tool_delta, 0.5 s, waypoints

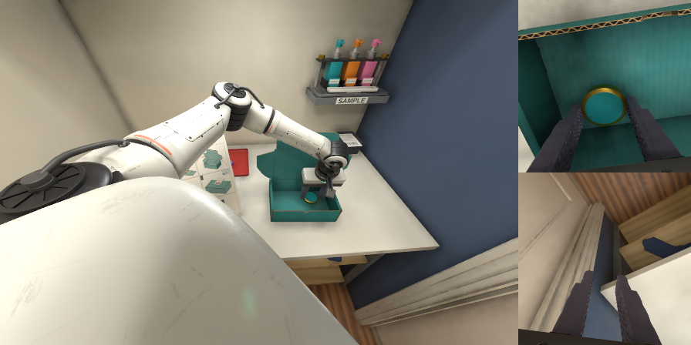R 437 317 29, 21 94 28, -80 0 60, 30. L 206 536 433, 0 97 24, -100 0 0, 57. Base. Head 50 44. Camera 557, 0 69 73, 100 0 0

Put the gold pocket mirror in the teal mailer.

R500500500 L500500500500500500514 B500500500 E500500
